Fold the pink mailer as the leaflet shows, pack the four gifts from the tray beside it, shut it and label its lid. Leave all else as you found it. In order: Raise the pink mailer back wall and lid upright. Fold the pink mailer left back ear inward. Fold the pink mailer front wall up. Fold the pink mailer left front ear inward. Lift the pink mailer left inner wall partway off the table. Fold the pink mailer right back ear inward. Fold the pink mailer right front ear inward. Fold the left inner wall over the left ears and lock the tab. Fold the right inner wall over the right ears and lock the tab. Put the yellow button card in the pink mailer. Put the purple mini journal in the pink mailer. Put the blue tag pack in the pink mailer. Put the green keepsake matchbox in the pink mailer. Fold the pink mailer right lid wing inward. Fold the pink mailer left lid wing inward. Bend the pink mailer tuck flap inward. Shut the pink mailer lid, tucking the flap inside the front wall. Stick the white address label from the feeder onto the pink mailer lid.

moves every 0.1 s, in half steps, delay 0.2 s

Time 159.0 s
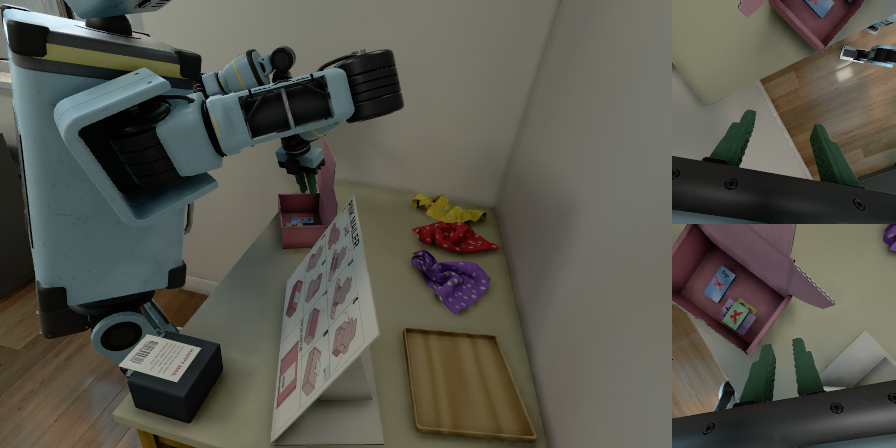C530 R491612482522595522586491451020e516529411 L462596566500600500420500440058e390572563

E508500
E532500
E565500
E594500
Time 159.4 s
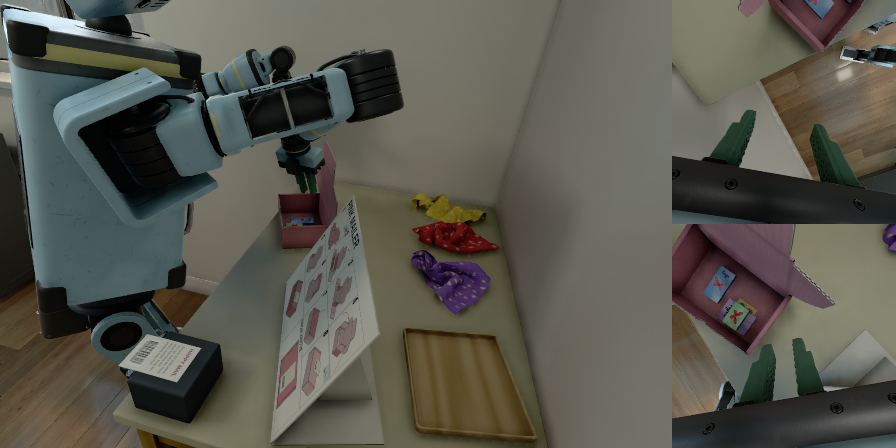C530 R491612482522595522586491450020e516529411 L462596566500600500420500440058e390572563

E607500
E600500
E574500
hold
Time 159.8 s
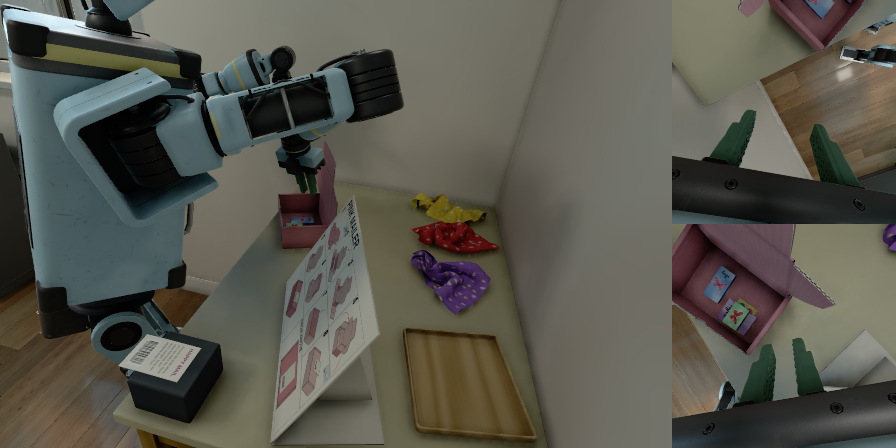C530 R491612482522595522586491450020e516529411 L462596566500600500420500440058e390572563

hold
hold
hold
hold
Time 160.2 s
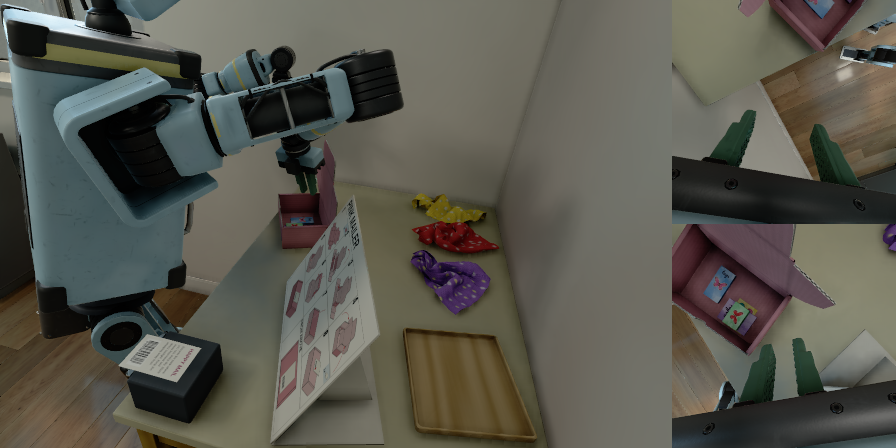C530 R491612482522595522586491450020e516529411 L462596566500600500420500440058e390572563

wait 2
B500501499
B499505495
B498510489
B497516483
B497521478
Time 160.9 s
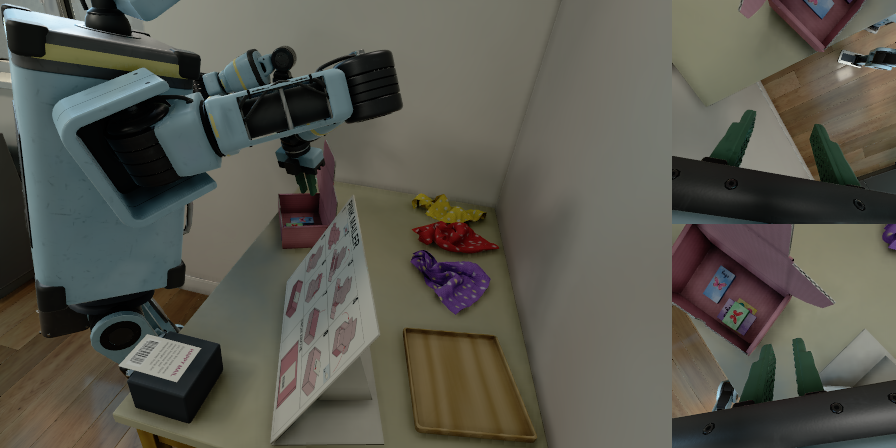C530 R490612482522595521586491449020e514529410 L463596566499600501419500441058e391572564

B496525474
B496528469
B495531466
B495534463
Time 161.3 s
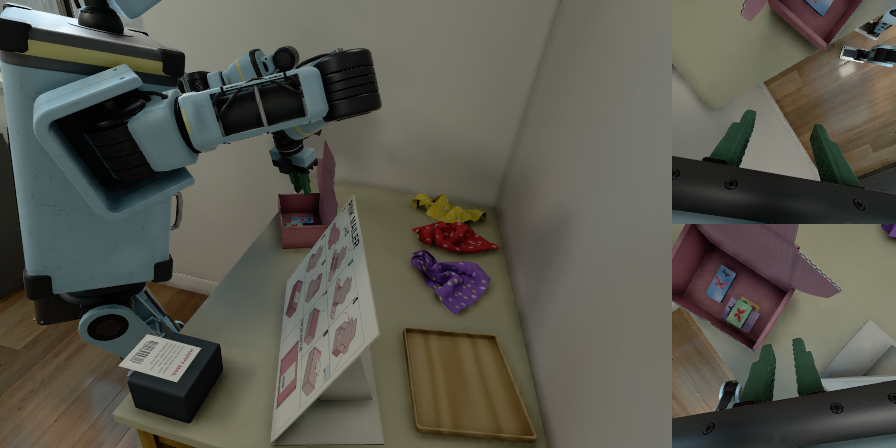C530 R486612482524595520581491442020e504529408 L465596568500600501415500447058e393572571

B495536462
B495537461
B494537461
B494536461
